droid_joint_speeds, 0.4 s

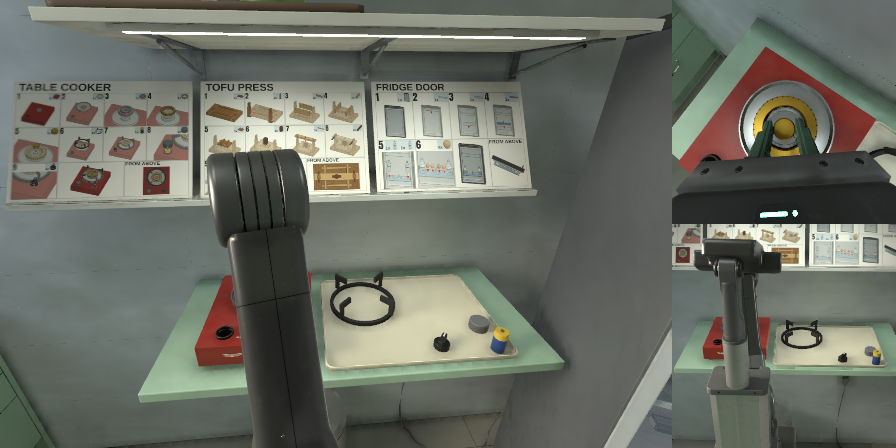R joints -14 35 71 15 50 -34, 668 134 141, 34 29 -89, 65 -76 0, 31. Torso joints 402. Base. Head -5 24. Camera -76 -7 619, 91 -8 -41, -9 -100 0

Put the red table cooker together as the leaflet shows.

[0.00, 0.03, 0.03, 0.01, -0.05, -0.02, 0.81, 0.000, 0.000, 0.000, 0.000, 0.00, 0.00]
